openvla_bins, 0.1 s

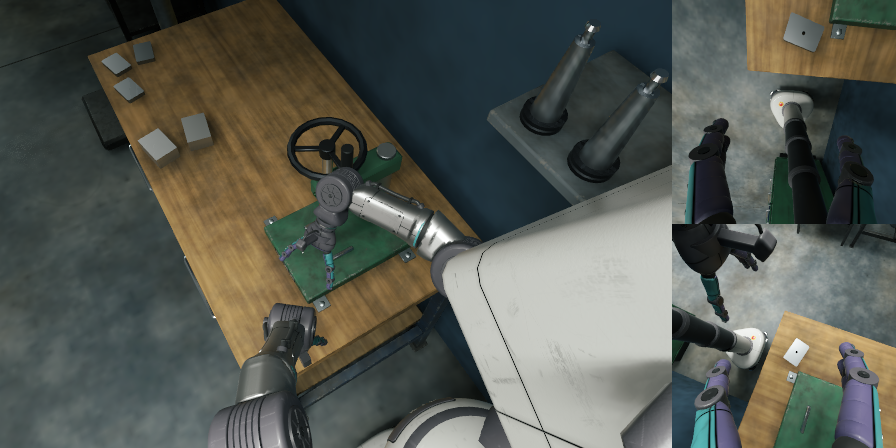R -51 80 833, -34 79 52, -82 -51 25, 83, tips 0 -50 96, 8 49 97, -8 49 97. L -64 233 826, -1 50 87, 86 -44 26, 83, tips 0 50 96, 8 -49 97, -8 -49 97. Camera 1110, 1 -50 -87

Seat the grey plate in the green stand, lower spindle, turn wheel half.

128 131 134 128 128 128 255 128 128 128 128 128 128 128 128 128 128 132 134 128 128 128 255 128 128 128 128 128 128 128 128 128
